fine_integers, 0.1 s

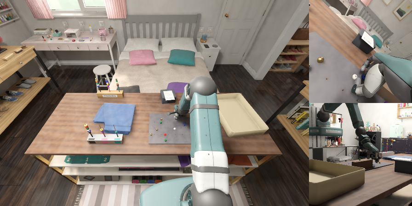R 634 -95 853, 0 1 -100, 98 -19 0, 14, tips 17 26 106, 17 67 108, 6 43 74. Base. Head -8 47. Camera -7 162 1680, 69 -10 -72, -14 -99 0
63425,-9469,85288,-24187,-20000,-72,1434,1738,2593,10635,1745,6741,10774,630,4314,7442,0,0,0,-1403,8121

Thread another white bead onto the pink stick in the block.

63272,-9686,85281,-24192,-20000,-68,1452,1716,2496,10651,1698,6830,10744,632,4321,7375,3,0,1,-1400,8123
